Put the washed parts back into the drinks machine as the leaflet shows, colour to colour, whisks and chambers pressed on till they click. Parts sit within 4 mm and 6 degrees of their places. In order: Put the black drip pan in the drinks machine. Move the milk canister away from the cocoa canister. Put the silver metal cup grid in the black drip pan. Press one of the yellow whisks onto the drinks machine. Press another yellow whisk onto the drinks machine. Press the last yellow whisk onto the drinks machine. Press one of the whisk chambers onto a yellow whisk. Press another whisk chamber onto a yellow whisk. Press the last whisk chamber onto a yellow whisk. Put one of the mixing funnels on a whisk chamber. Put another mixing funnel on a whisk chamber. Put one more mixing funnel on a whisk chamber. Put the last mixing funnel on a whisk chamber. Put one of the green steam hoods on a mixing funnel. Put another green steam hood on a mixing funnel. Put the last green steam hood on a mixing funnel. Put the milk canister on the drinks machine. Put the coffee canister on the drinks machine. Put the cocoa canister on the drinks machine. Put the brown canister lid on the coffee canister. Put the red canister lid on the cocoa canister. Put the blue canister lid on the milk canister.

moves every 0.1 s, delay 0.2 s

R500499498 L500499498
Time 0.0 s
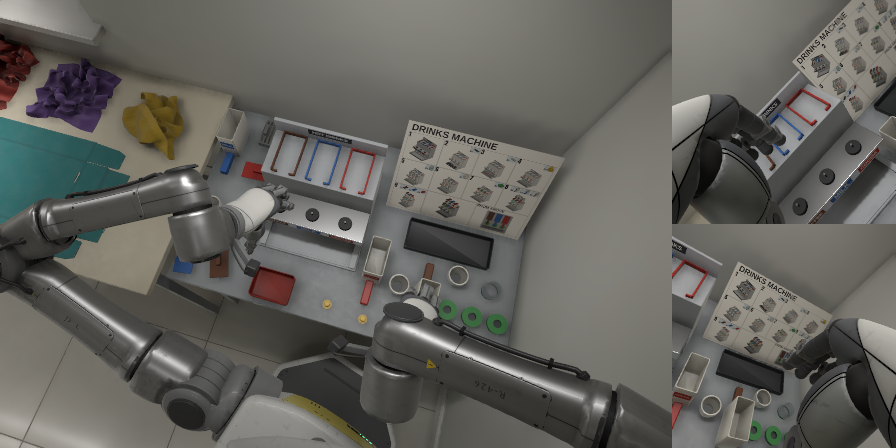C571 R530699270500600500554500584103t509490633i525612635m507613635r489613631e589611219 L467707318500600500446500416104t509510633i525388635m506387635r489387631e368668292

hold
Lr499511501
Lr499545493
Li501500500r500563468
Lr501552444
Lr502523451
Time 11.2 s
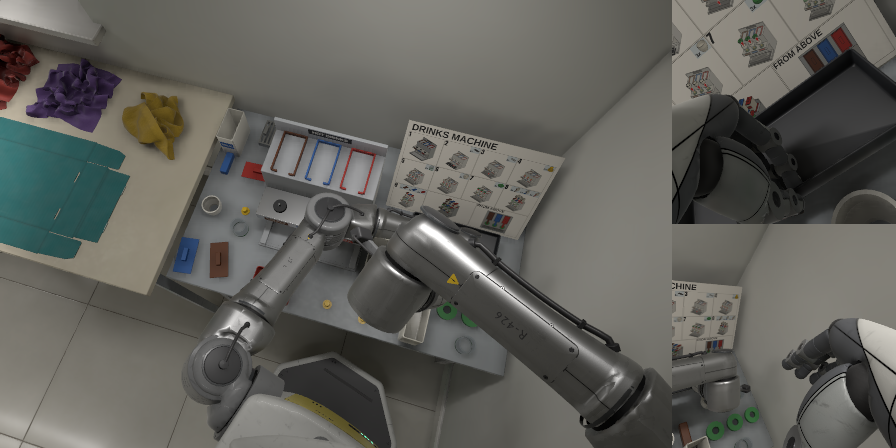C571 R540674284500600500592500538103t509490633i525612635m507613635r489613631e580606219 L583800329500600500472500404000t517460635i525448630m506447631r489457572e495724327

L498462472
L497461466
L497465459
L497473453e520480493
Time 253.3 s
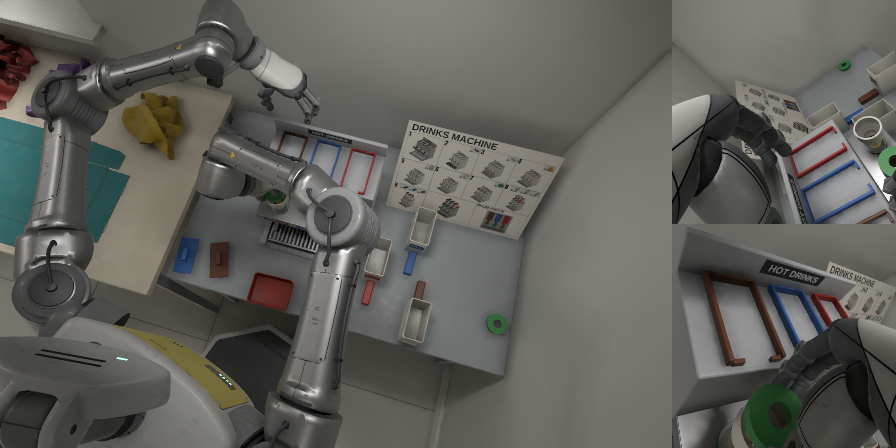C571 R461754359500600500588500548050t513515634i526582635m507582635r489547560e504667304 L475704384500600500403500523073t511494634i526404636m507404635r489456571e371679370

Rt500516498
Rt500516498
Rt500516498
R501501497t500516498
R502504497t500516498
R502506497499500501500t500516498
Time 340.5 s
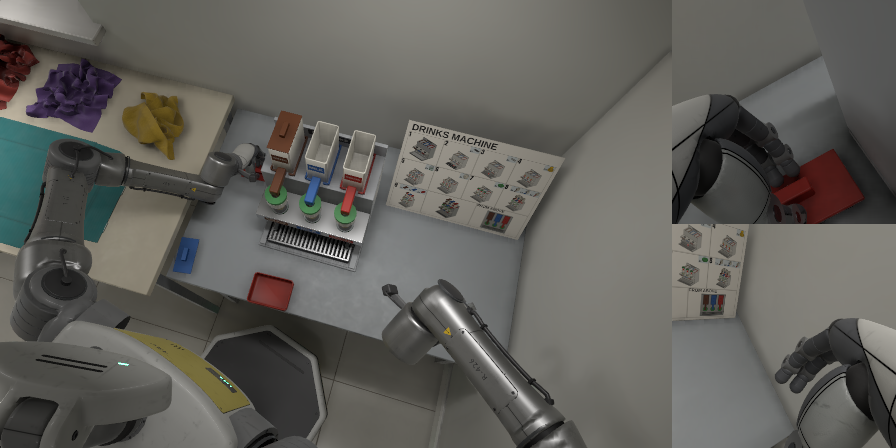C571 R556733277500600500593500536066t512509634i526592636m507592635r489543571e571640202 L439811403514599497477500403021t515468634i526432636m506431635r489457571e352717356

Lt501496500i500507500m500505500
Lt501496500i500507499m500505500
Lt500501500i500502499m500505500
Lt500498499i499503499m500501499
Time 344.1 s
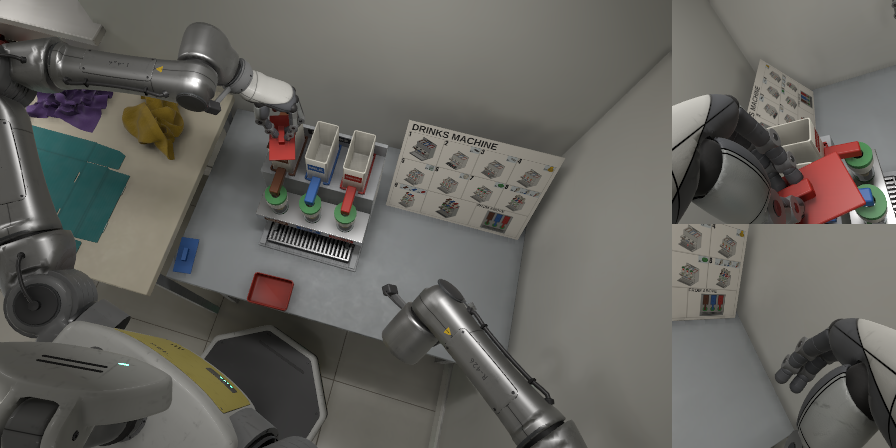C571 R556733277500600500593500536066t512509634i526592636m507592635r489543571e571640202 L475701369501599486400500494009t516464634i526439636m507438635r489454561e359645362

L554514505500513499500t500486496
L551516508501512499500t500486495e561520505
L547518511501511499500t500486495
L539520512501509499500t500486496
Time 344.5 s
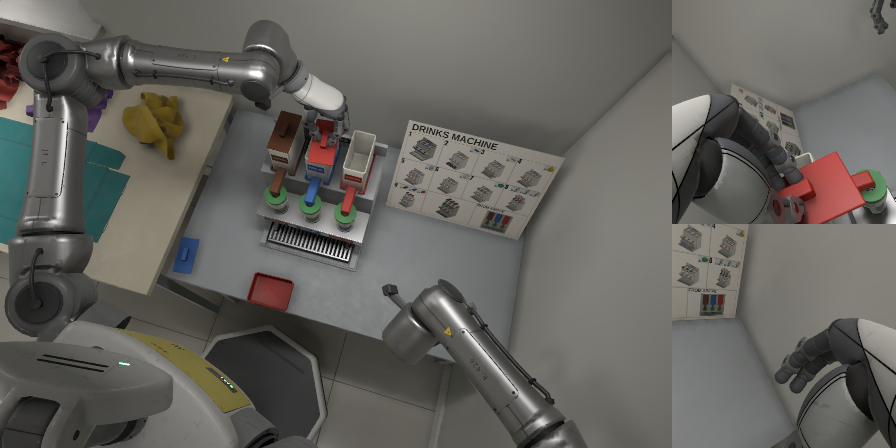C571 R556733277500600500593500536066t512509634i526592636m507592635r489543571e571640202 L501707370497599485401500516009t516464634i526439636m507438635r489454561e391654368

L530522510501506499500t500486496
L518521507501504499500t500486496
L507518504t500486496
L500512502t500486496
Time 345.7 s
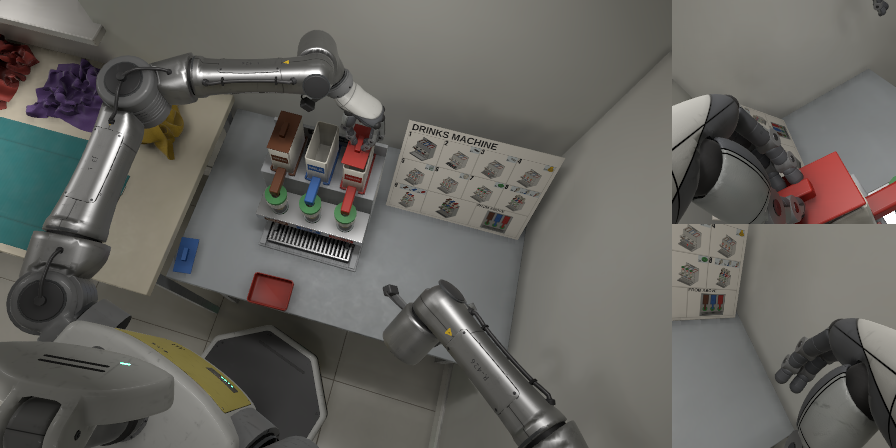C571 R556733276500600500593500536066t512509634i526592636m507592635r489543571e571640202 L515719374497599487404501528009t516464634i526439636m507438635r489454561e409665367

Lt500486495i498508497
L498498500t500486495
Lt500486495
Lt500486495
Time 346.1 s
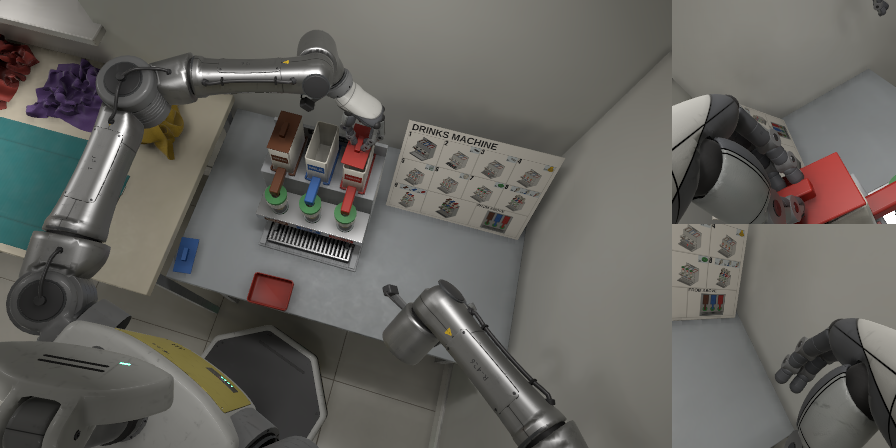C571 R556733276500600500593500536066t512509634i526592636m507592635r489543571e571640202 L515719374497599487404501528009t516464634i526439636m507438635r489454561e409665367

Lt500486496
Lt500486496
Lt500486496
L498499499497499498500t500486496
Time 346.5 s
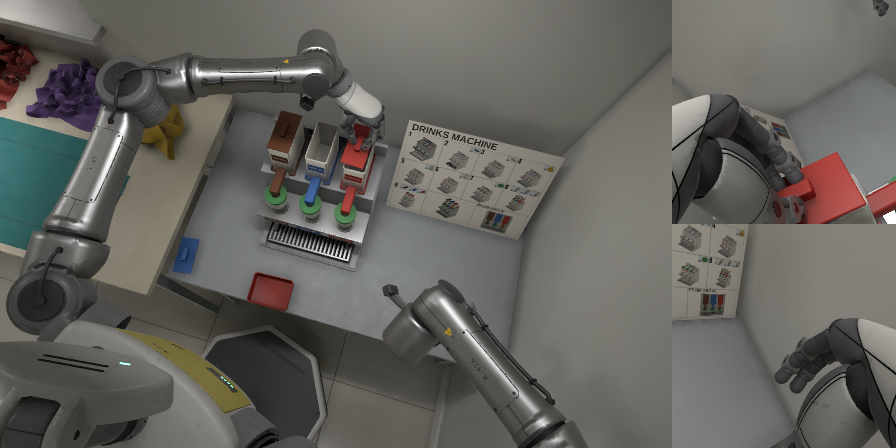C571 R556733276500600500593500536066t512509634i526592636m507592635r489543571e571640202 L515719375497599487404501528009t516464634i526439636m507438635r489454561e409665367

L498499500495498496500t500486496
L497500500493498494500t500486496
L497500500492498493500t500486496e493511502
L497500500492498493500t500486495
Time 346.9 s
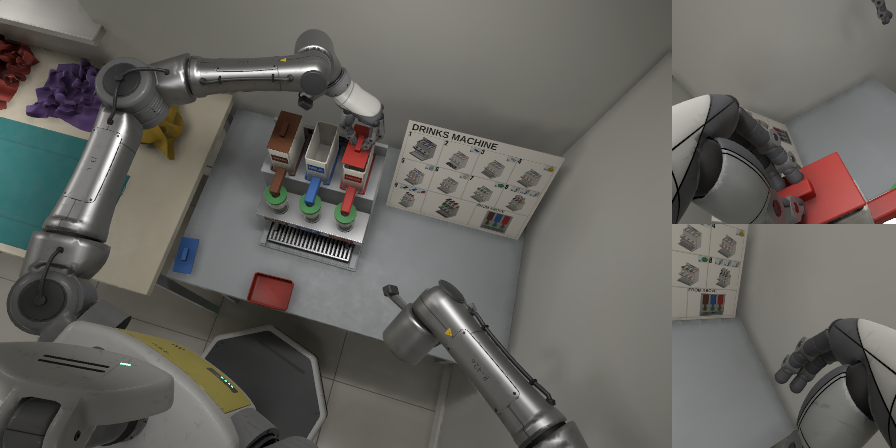C571 R556733276500600500593500536066t512509634i526592636m507592635r489543571e571640202 L515719374502598481404507525009t516464634i526439636m507438635r489454561e407668368

L498501500494498495500t500486495
L498503499496498497500t500486496
L498505499t500486496
L497505501t500486496
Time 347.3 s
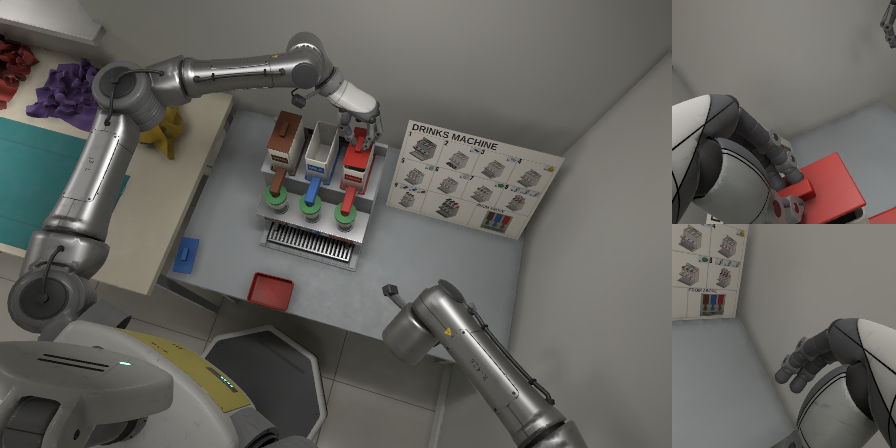C571 R556733276500600500593500536066t512509634i526592636m507592635r489543571e571640202 L515720374509596472404516522009t516464634i526439636m507438635r489454561e404671369

L497502504t500486496i499507498
L497500503501500501500t500486496
L498501500502500502500t500486495
L500502498504501504500t500486495
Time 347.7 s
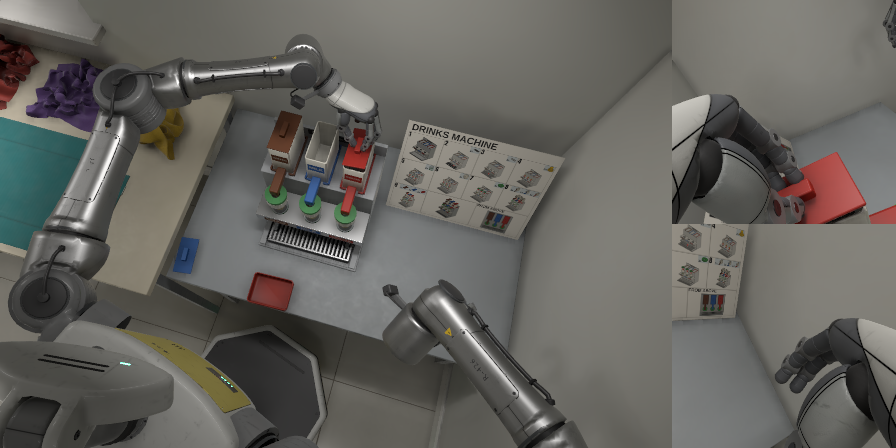C571 R556733276500600500593500536066t512509634i526592636m507592635r489543571e571640202 L515721375509596472404516521009t516464634i527439636m507437635r489454561e403672369

L501504497506501506500t500486495
L503505495508500508500t500486496
L503506495508500508500t500486496
L501502496t500486496
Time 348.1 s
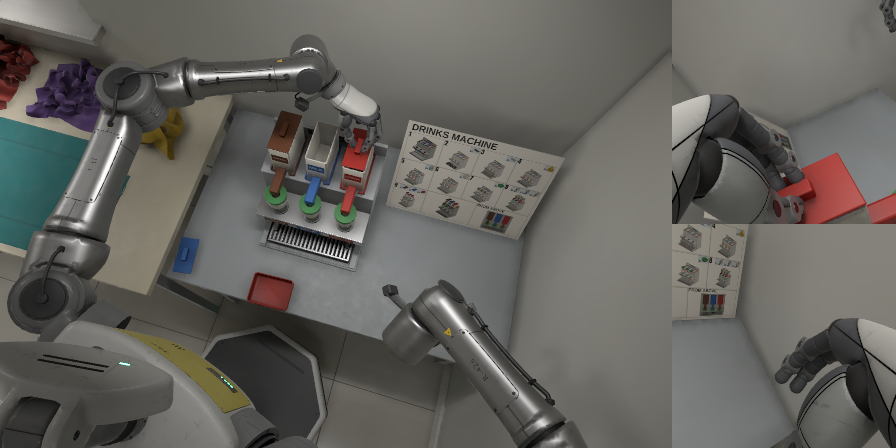C571 R556733276500600500593500536066t512509634i526592636m507592635r489543571e571640202 L515723375503597478403508523009t516463634i527439636m507437635r489454561e406670368

Lt500486495
Lt500486495
Lt500486495
Lt500489497i499505498m499505498
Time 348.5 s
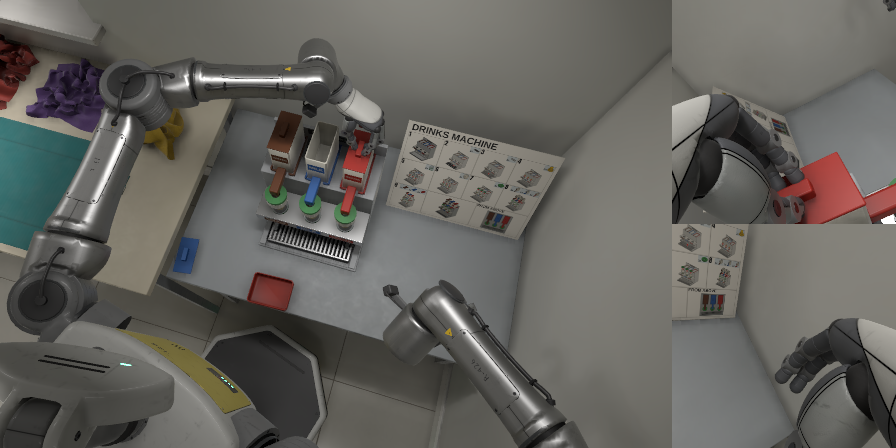C571 R556733276500600500593500536066t512509634i526592636m507592635r489543571e571640202 L516724374497599483403501523009t516464634i527439636m507438635r489454561e409667368

Lt500496499i500502499m500502499
Lt500501500i500499500m500499500
hold
Li500499500m500499500
Lt500501500i500499500m500499500
Lt500503500i500497500m500497500
Lt499507500i499492500m500493500r500501503
Lt499509500i499488499m500491500r500502506
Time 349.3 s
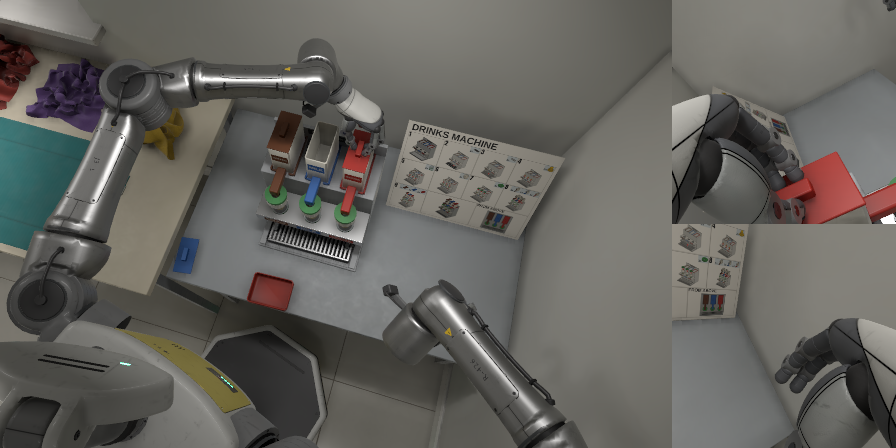C571 R556733276500600500593500536066t512509634i526592636m507592635r489543571e571640202 L516724374497599483403501523014t516466634i527437636m507436635r489454561e409667368

Lt498510500i499488499m500489500r500503507
Lt498510500i500489500m500489500r500501506
Lt498511500i500489500m500489500r500501504
Li500492500m500492500r500500503
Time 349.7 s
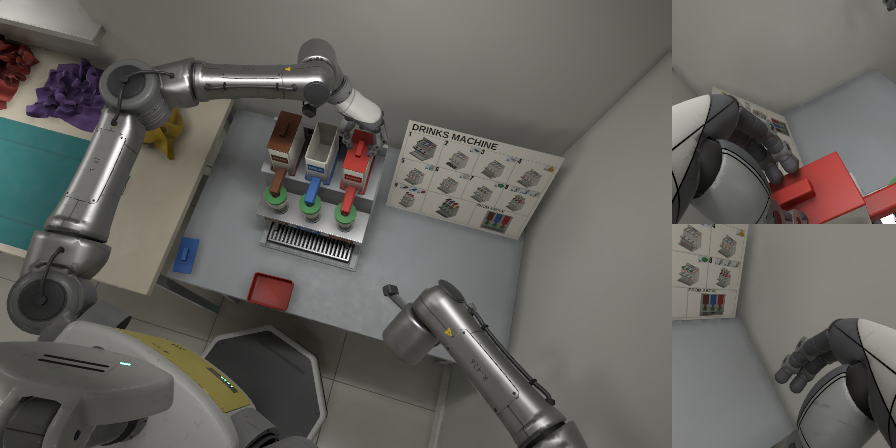C571 R556733276500600500593500536066t512509634i526592636m507592635r489543571e571640202 L516724374497599483403501523040t514478634i526422635m507422635r489456568e409667368

Lt499504500
Lt500500499
Lt500499500
L499498499
L499491499
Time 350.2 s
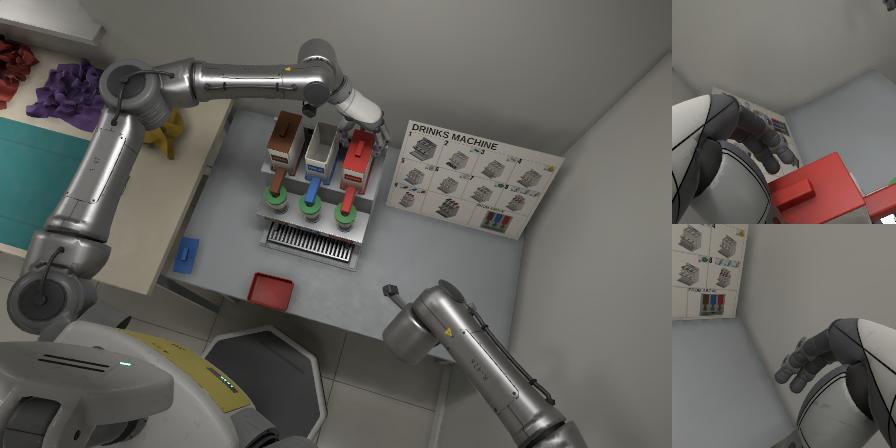C571 R556733276500600500593500536066t512509634i526592636m507592635r489543571e571640202 L516724374497599483403501523054t513485634i526414635m507414635r489456571e409667368

L498484499
L496478498
L493479494500501500500e498487499
L485489487500503500500
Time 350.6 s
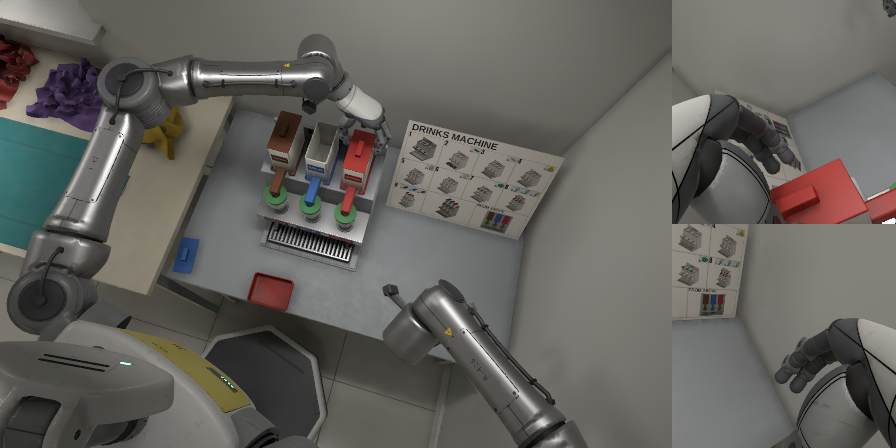C571 R556733276500600500593500536066t512509634i526592636m507592635r489543571e571640202 L516720374497599483403501523054t513484634i526414635m507414635r489456571e409666367

L476503478501506500500
L468516471501508500500
L464521467501511500500
L463525466500512500500e473510504
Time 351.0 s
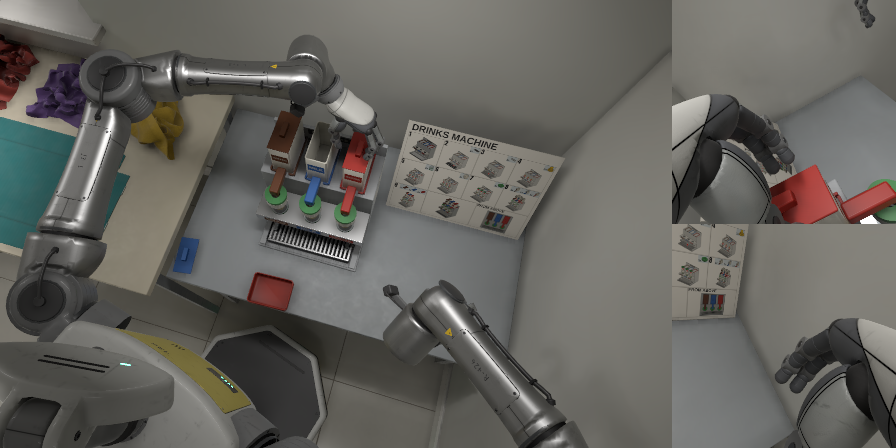C571 R556733276500600500593500536066t512509634i526592636m507592635r489543571e571640202 L509718368496599485404501529054t513484634i526414635m507414635r489456571e403662368

L462527467500513500500e475509503
L462527468501514500500
L461527468501515500500
L460528470501515499500
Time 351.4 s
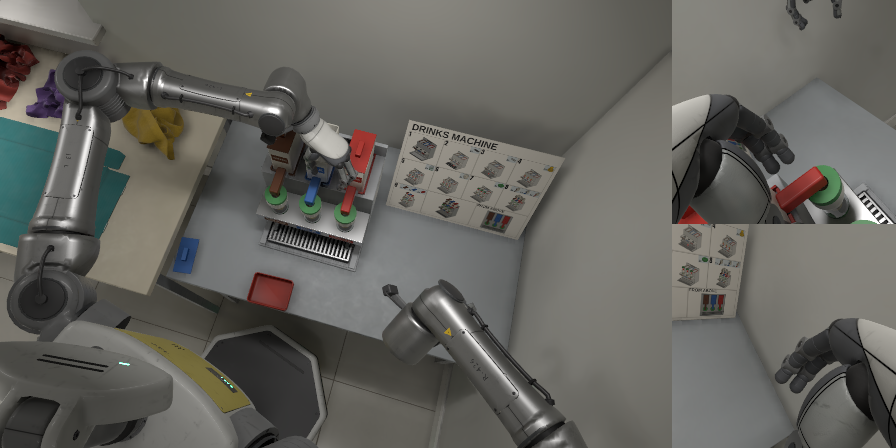C571 R556733276500600500593500536066t512509634i526592636m507592635r489543571e571640202 L492730353494599488412501547054t513484634i526414635m507414635r489456571e388666370

L459528472501516499500
L458529474501516500500e480515500
Re500500503 L457529475501517500500e480513499
L456529478501517499500e479513498
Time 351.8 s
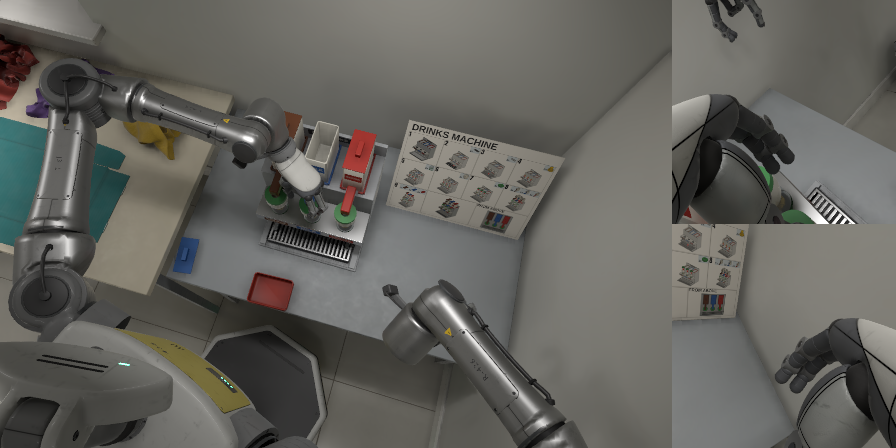C571 R556733276500600500593500536066t512509634i526592636m507592635r489543571e571640202 L476742341493599491424501565054t513484634i526414635m507414635r489456571e377672370

L455529480500517499500e477515497
L454527482501517499500
L453528484501517499500
L453528487501517499500
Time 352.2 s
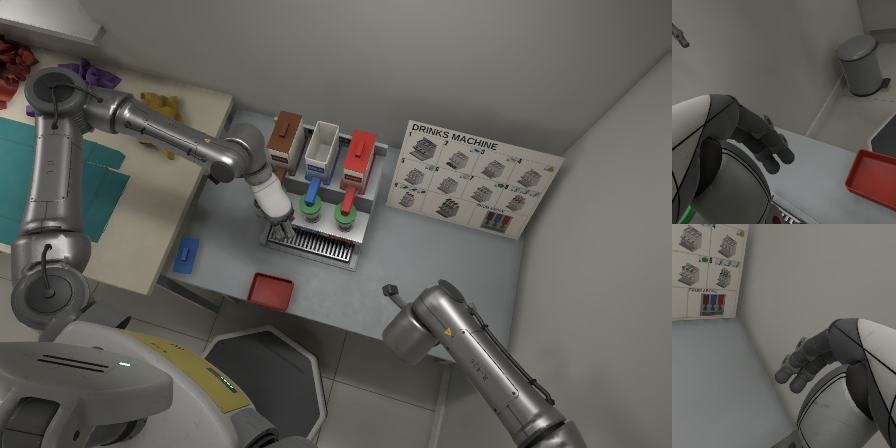C571 R556733276500600500593500536066t512509634i526592636m507592635r489543571e571640202 L458754333494600495442501581054t513484634i526414635m507414635r489456571e367677369

L452528490500517499500
L451528493500517499500
L451527495501517499500e478507492
L451526497501516499500e480503492
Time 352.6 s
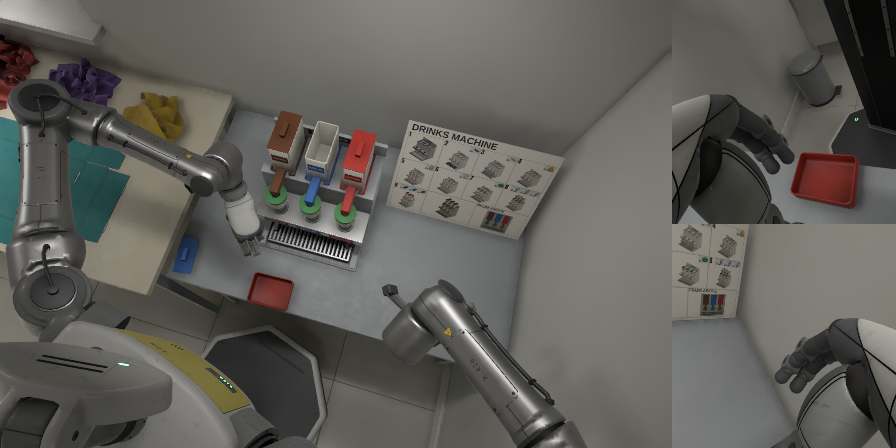C571 R556733277500600500593500536066t512509634i526592636m507592635r489543571e571640202 L441764329495600497460501592054t513484634i526414635m507414635r489456571e358681367

L451526499501516499500
L451526501501515499500
L451526502501514499500
L450526503500514499500
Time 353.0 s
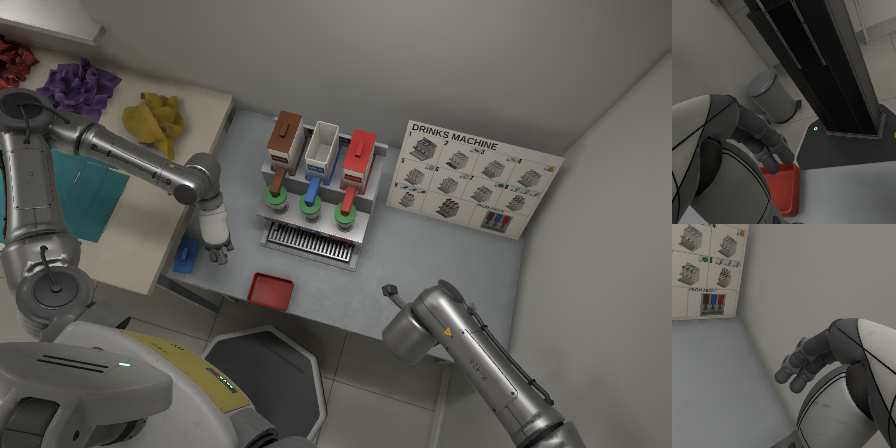C571 R556733277500600500593500536066t512509634i526592636m507592635r489543571e571641202 L418777329497600499485500599054t513484634i526414635m507414635r489456571e345683362

L451526505500513499500
L453525505500512500500
L457524505501510500500
L465522505501508500500e491503494
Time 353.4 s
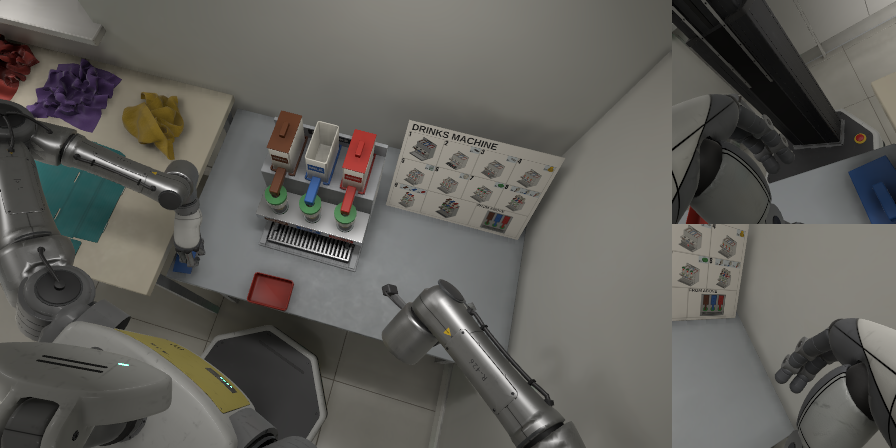C571 R555733277500600500593500536066t512509634i526592636m507592635r489543571e571641202 L401786331499600499502501600054t513484634i526414635m507414635r489456571e337684358

L473520504501506500500e496503497
L483517502500504500500
L491514500500502500500
L497508500
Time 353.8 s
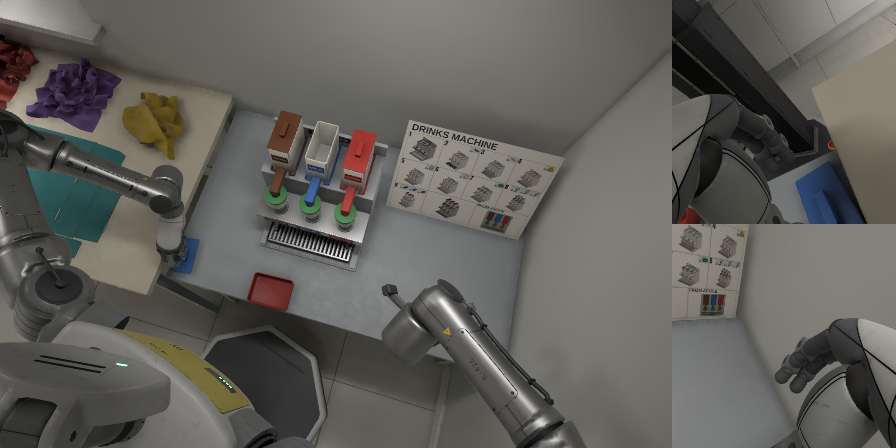C571 R555733277500600500593500536066t512509634i526592636m507592635r489543571e571640202 L387796333500600499513501599054t513484634i526414635m507414635r489456571e332686355

hold
hold
hold
hold
L500499499
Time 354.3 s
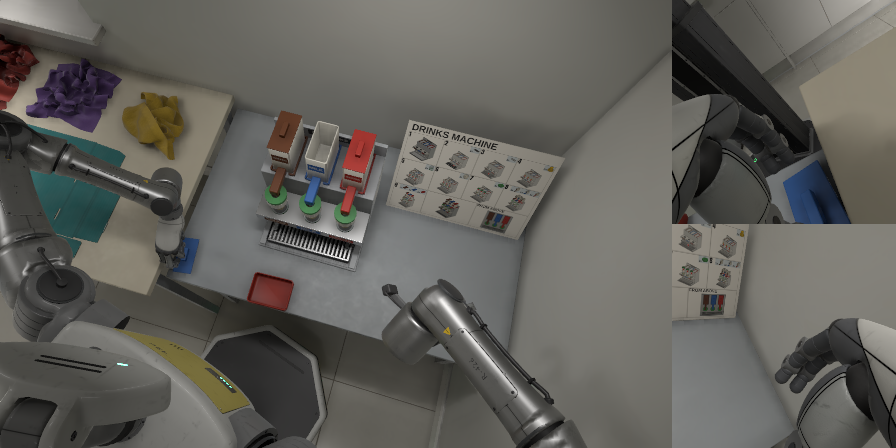C571 R555733277500600500593500536066t512509634i526592636m507592635r489543571e571640202 L386799333500600500514500599054t513484634i526414635m507414635r489456571e332687355

L501499499
hold
L501499499
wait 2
L501507500
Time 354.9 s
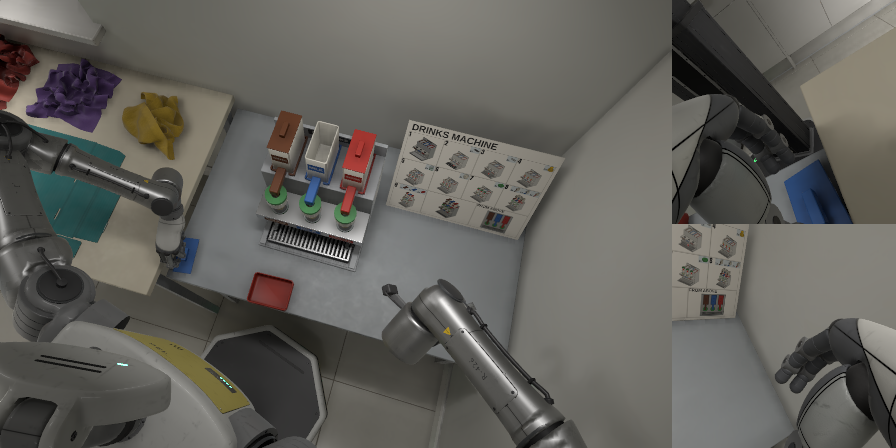C571 R555733277500600500593500536066t512509634i526592636m507592635r489543571e571640202 L386799333500600500514500599054t513484634i526414635m507414635r489456571e332687355

L501515500
L501523500
L500525500
L500522500
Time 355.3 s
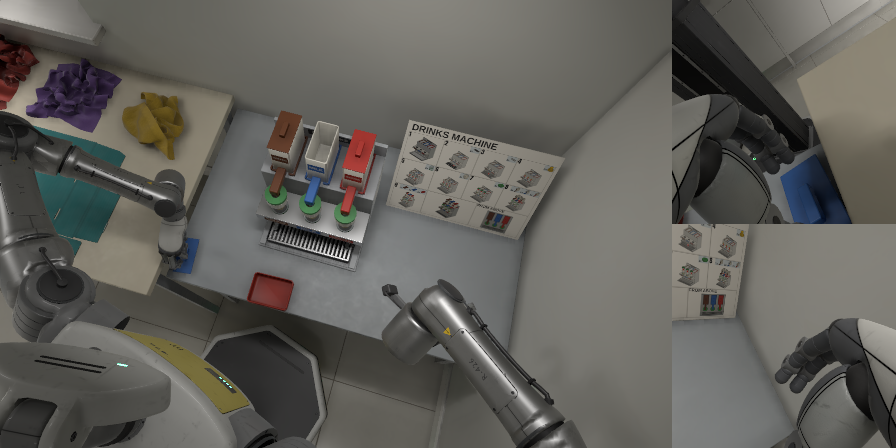C571 R555733277500600500593500536066t512509634i526592636m507592635r489543571e571640202 L387804333500600499514501599054t513484634i526414635m507414635r489456571e334691356

L500516500
L500509499
hold
hold
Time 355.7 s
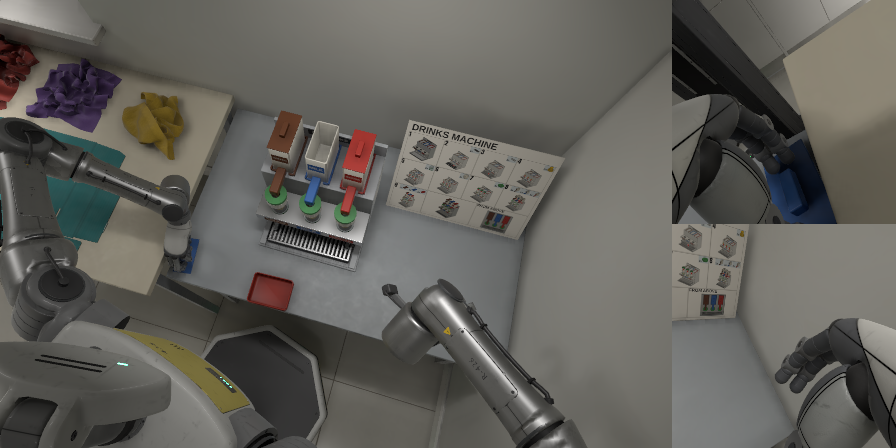C571 R555733277500600500593500536066t512509634i526592636m507592635r489543571e571640202 L387811334500600499514501599054t513484634i526414635m507414635r489456571e336696356

hold
Lt501497500i500504500m500503500
Lt501495500i500505500m500505500
Li500505500
Lt501496500i500505500m500505500
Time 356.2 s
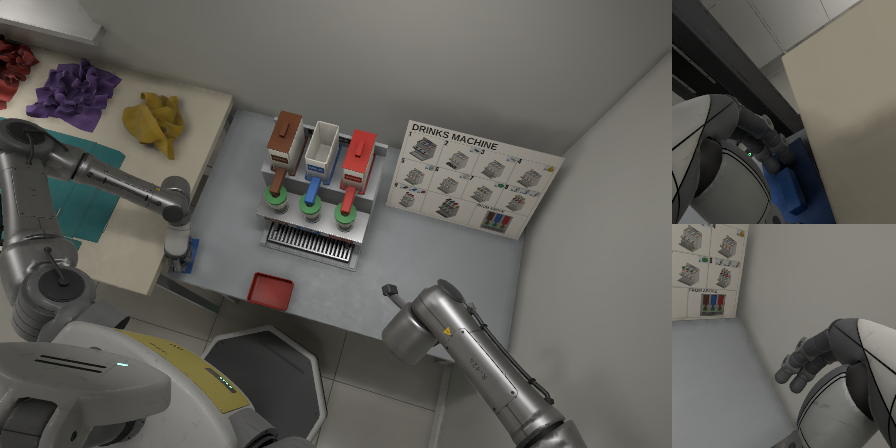C571 R555733277500600500593500536066t512509634i526592636m507592635r489543571e571640202 L387812333500600500514500599050t513483634i526416635m507416635r489456571e336697356

Lt501496500i500505500m500505500
Lt501496500i500505500m500505500
Lt501496500i500505500m500505500
Lt500501500i500502500m500502500
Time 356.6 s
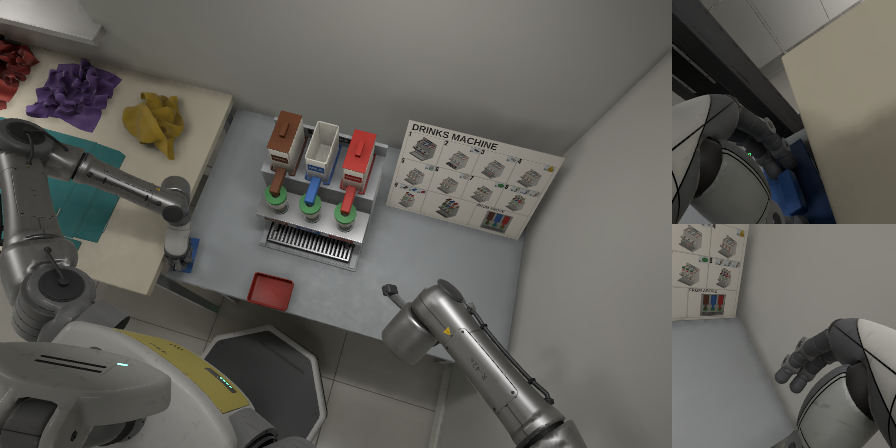C571 R555733277500600500593500536066t512509634i526592636m507592635r489543571e571640202 L387812333500600500514500599039t514478634i526423635m507423635r489456571e336697356

Lt500495499i499502499
Lt501488498i499504499m500503499r500500497
Lt501484497i499506499m499505498
Lt501486497m499506498r500500497
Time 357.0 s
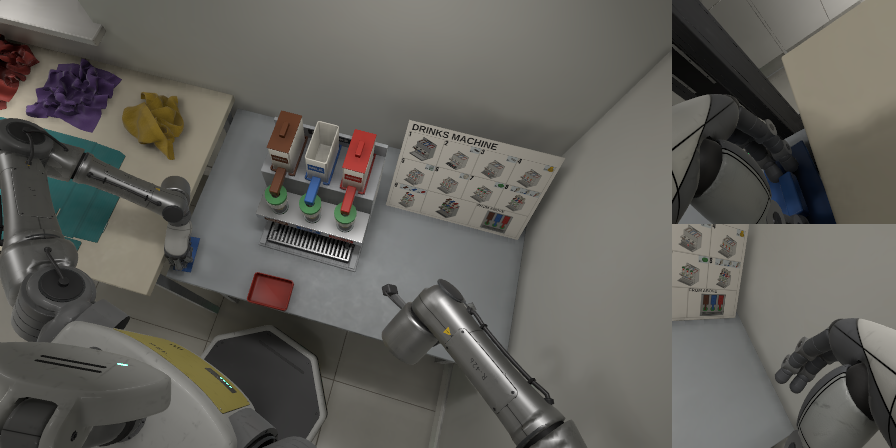C571 R555733277500600500593500536066t512509634i526592636m507592635r489543571e571640202 L387812334500600500514500599037t514477634i526425635m507424635r489456571e336697356

L500494500t501486497i499509498m500508498r500500497
L500485500t501486497r500500497
L503473501501501500500t501486497r500500497
L507463502t501486497r500499497
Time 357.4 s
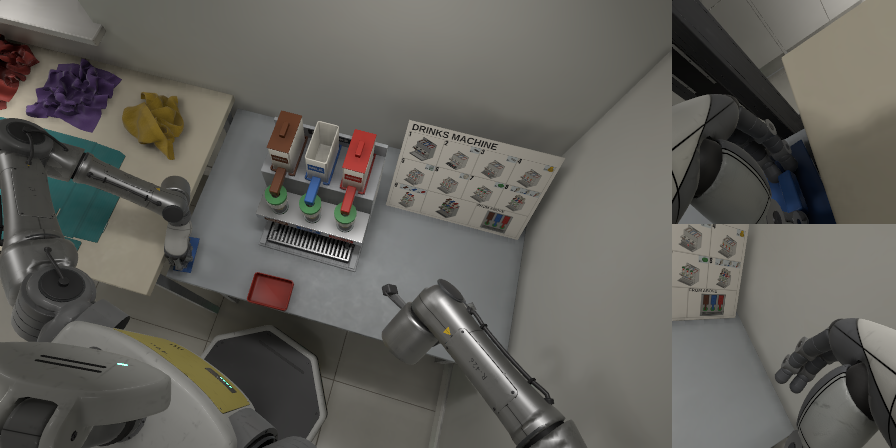C571 R555733277500600500593500536066t512509634i526592636m507592635r489543571e571640202 L387810334500600500514500599034t514475634i526424636m507425635r489456567e336695356

L512455504500501500500t501486497r500499497
L516449506t501486497r500499497e503471504
L519446508499501500500t501486497
L520446508t500486497r500499498
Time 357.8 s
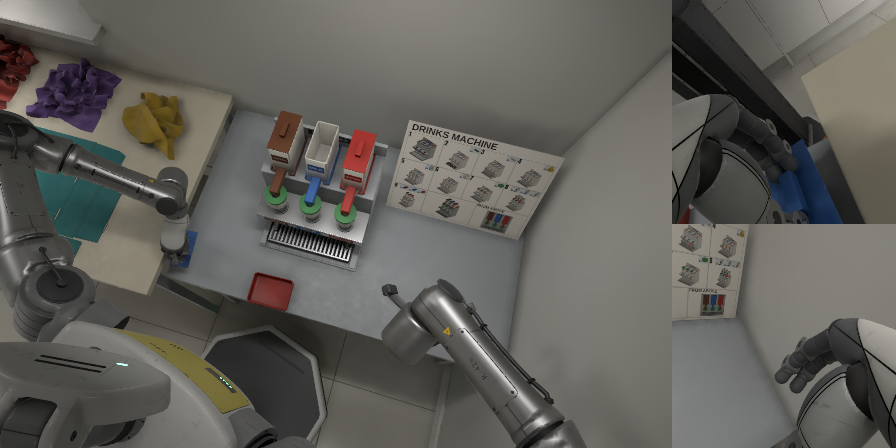C571 R555733277500600500593500536066t512509634i526592636m507592635r489543571e571640202 L390795335500600501515499599034t514475634i526425635m507425635r489455563e334684356

L521447508500501500500t500486497
L522447508500502500500t500486497r500498499
L522447509t500486497
L523447510t500486497e512478505
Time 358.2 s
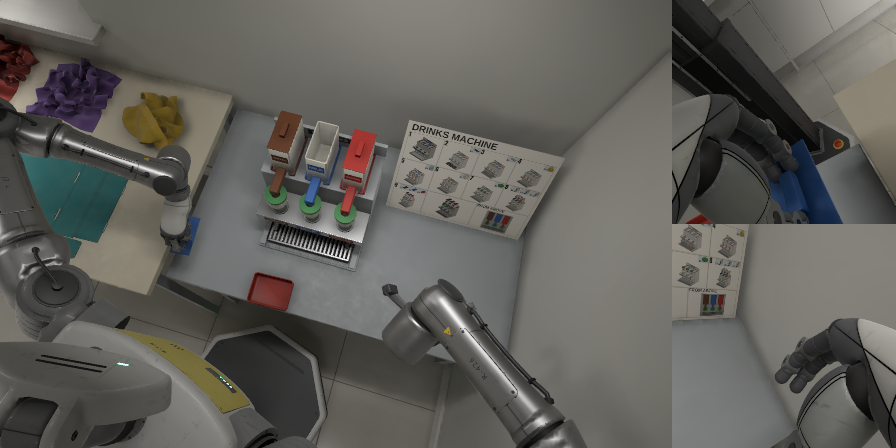C571 R556733277500600500593500536066t512509634i526592636m507592635r489543571e571640202 L398775338500600501516499599034t514476634i526425635m507425635r489454560e335676357

L524448510499501500500t500486497e515478506
L525449510499502500500t500486497
L527450511t500486497
L528450512500502501500t500486497
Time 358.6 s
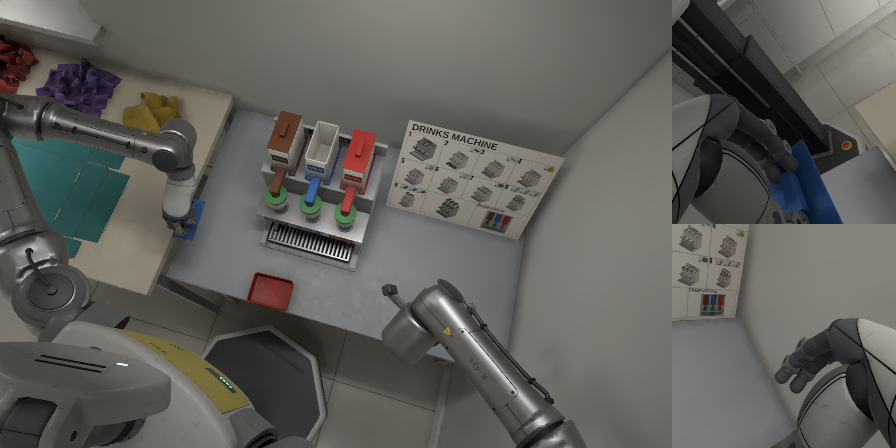C571 R555733277500600500593500536066t512509634i526592636m507592635r489543571e571640202 L408751343500600500519500598034t514476634i526425635m507425635r489453560e339664358

L530452513t500486497
L533454513500502500500t500486497e531487511
L537458515t500486497e536488512
L540462517500502500500t500486497e542491513
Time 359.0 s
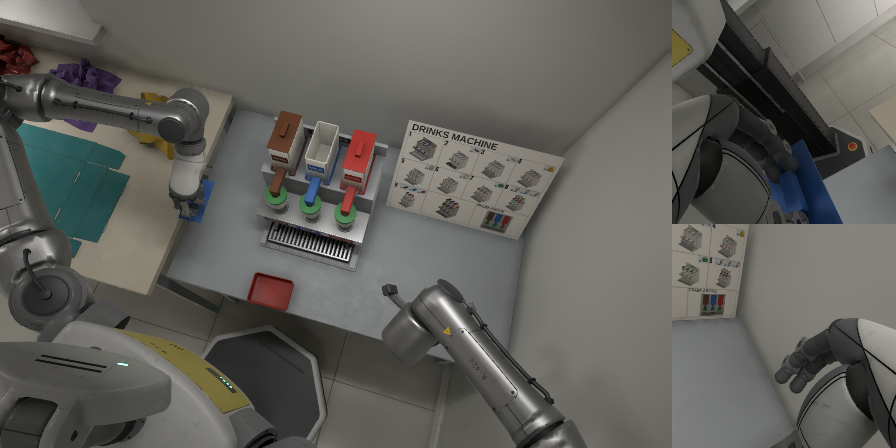C571 R555733277500600500593500536066t512509634i526592636m507592635r489543571e571640202 L420732348500600501521499598034t514476634i526425635m507425635r489453560e348659362

L544469519t500486497e546494513
L547476520500501500500t500486497e550497512
L550484521500501500500t500486497e554501511
L551491522500502500500t500486497e558505509
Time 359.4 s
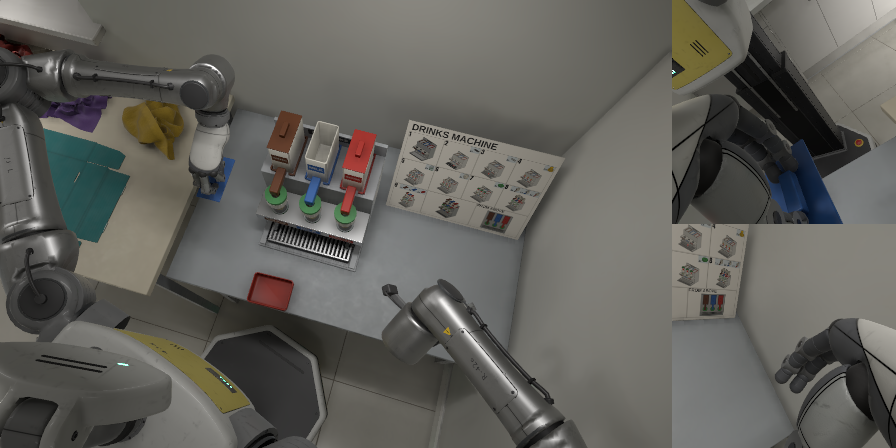C571 R556733277500600500593500536066t512509634i526592636m507592635r489543571e571640202 L437717356500600500523500597034t514476634i526425635m507425635r489453560e366655366

L552495522t500486497e560506506
L552497522501501499500t500486497e560506502
L552498522501501499500t500486497e562507498
L552500523501502499500t500486497e566510494
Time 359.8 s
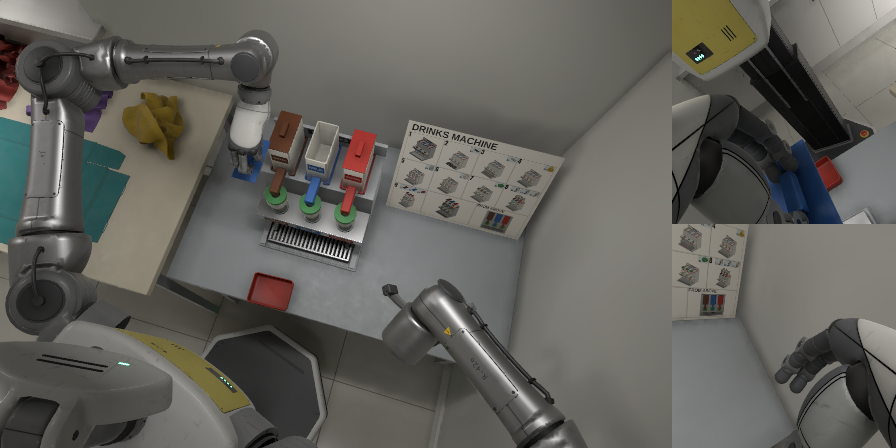C571 R556733277500600500593500536066t512509634i526592636m507592635r489543571e571640202 L459713365499600499525501597034t514476634i526425635m507425635r489453560e389657369

L551500522t500486497e567509489
L548501521t500486497e568508484
L541504518502501500500t500486497
L532508515t500486497
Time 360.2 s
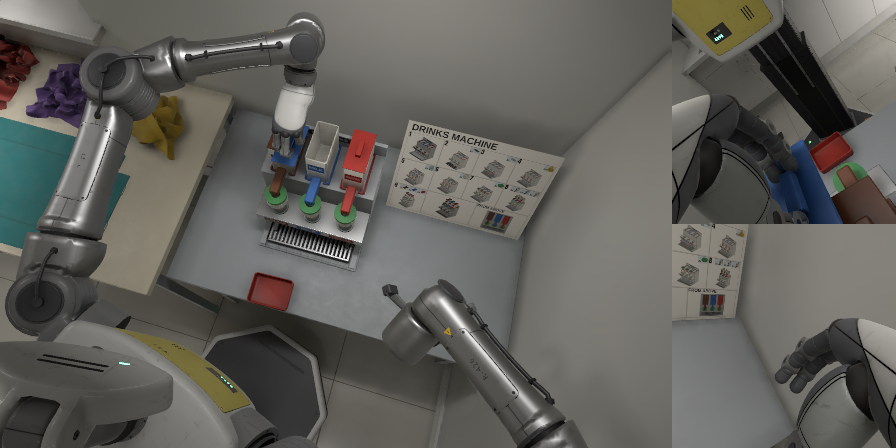C571 R556733277500600500593500536066t512509634i526592636m507592635r489543571e571640202 L480713375500600498527502596034t514476634i526425635m507425635r489453560e415660365

L520512510t500486497
L508515505t499486497
L501513502t499486497
L498507500t499486497
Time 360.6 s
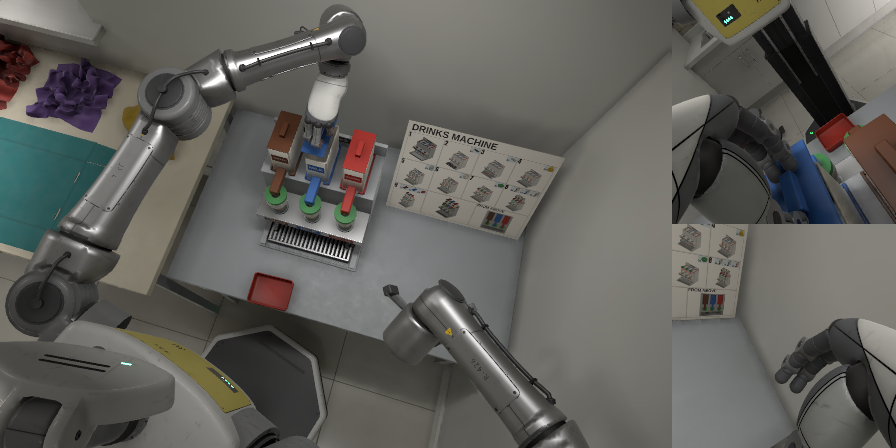C571 R556733276500600500593500536066t512509634i526592636m507592635r489543571e571640202 L492716380499600499528501596034t514476634i526425635m507425635r489453560e430663359

Lt499486497
Lt499486497m500507497
Lt499486497
Lt499486497
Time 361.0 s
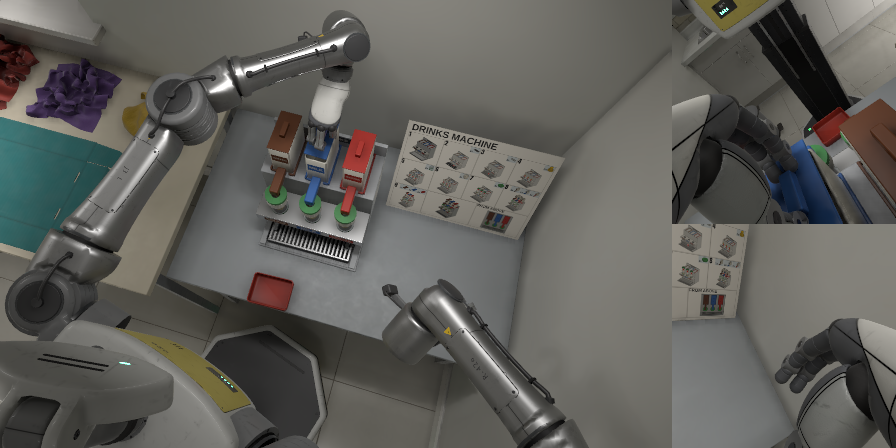C571 R556733276500600500593500536066t512509634i526592636m507592635r489543571e571640202 L493720380499600500528500596034t514476634i526425635m507425635r489453560e431665358

L497499499t499486497
L495499499t499486497
Lt499486497
Lt499486497
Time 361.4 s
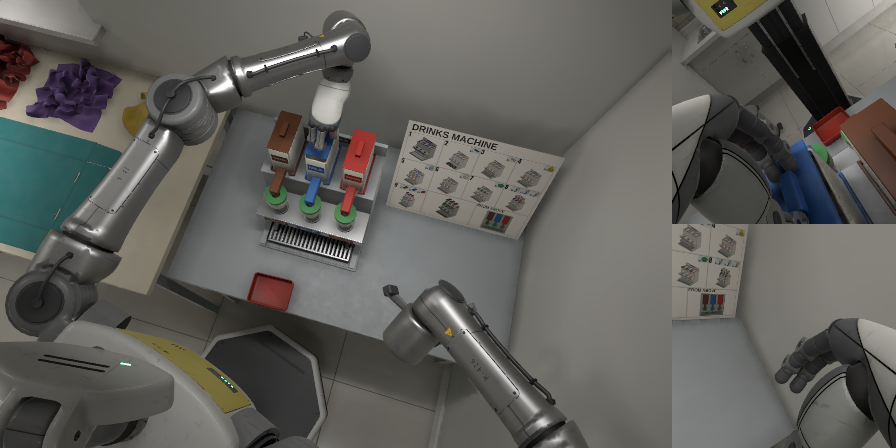C571 R556733276500600500593500536066t512509634i526592636m507592635r489543571e571640202 L493720380499600500528500596034t514476634i526425635m507425635r489453560e431665359

Lt499486497
Lt499486497
Lt499486497
L497499499497500497500t499486497
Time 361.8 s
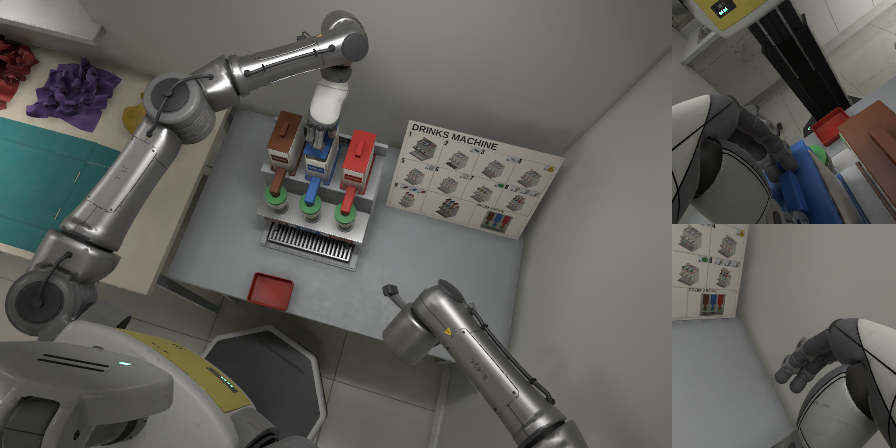C571 R556733276500600500593500536066t512509634i526592636m507592635r489543571e571640202 L493720380499600500528500596034t514476634i526425635m507425635r489453560e430665359

L496499499495500494500t499486497
L496500500493500493500t499486497
L496500499492500493500t499486497
L497502499495499495500t499486497
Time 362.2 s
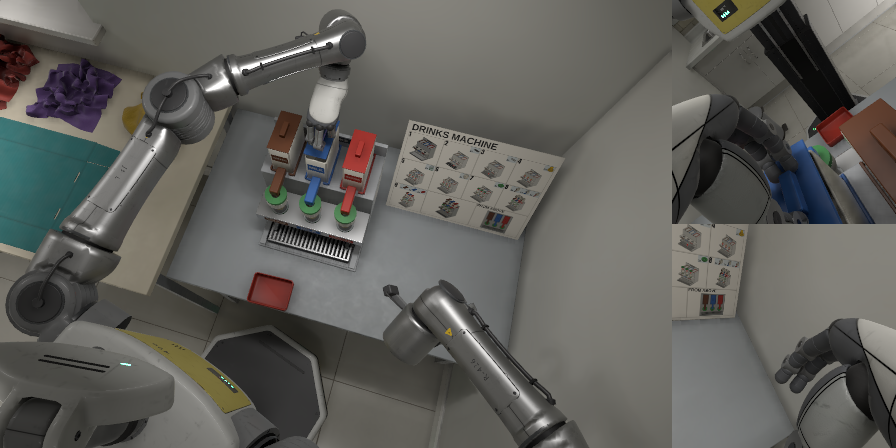C571 R556733276500600500593500536066t512509634i526592636m507592635r489543571e571640202 L493720380504600496528503596034t514476634i526425635m507425635r489453560e428667360

L498505499t499486497
L497505501499500499500t499486497
L496503503t499486497
L496501503501500501500t499486497
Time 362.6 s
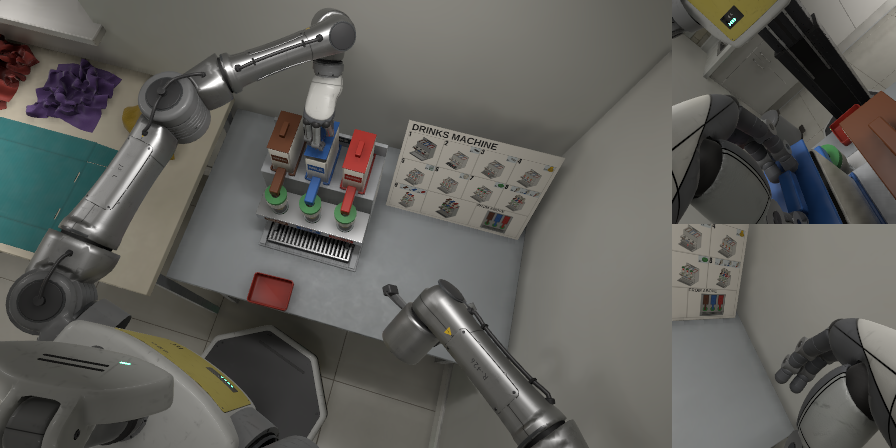C571 R556733276500600500593500536066t512509634i526592636m507592635r489543571e571640202 L492721380510599490528507596034t514476634i526425635m507425635r489453560e427669361

L497501500502500502500t499486497
L499502498504501504500t499486497
L500504496506501506500t499486497e513497493
L502505495508500507500t499486497
